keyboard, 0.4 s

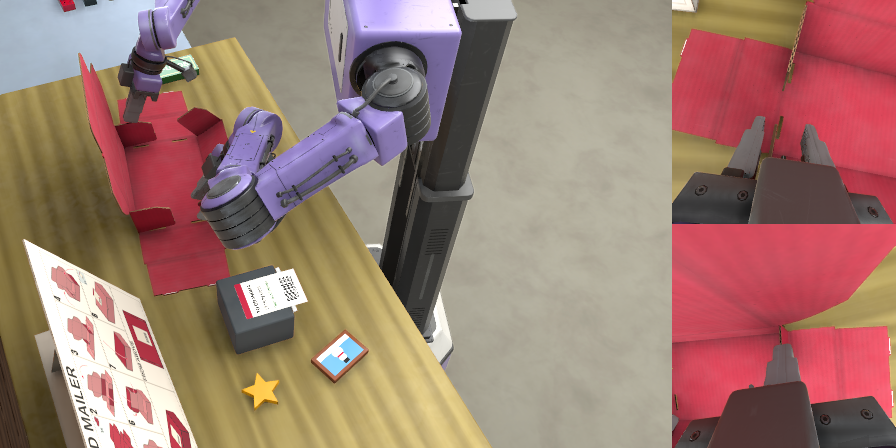R -347 1174 1206, -33 92 -21, -36 8 93, 0. L -180 1215 1008, -52 83 -18, -33 0 94, 44. Base. Camera 2044, 5 78 62, 100 -7 0

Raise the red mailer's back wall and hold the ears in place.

L> a48 f6 s18 x16
